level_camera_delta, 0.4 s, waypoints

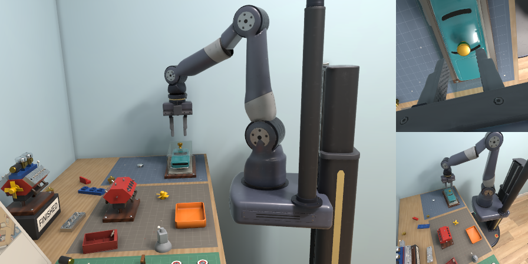R -84 284 1238, 0 100 0, 100 0 5, 37. Base. Camera 426, -1 22 97, 100 3 0

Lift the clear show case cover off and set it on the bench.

R502542499500502500500 B500500500
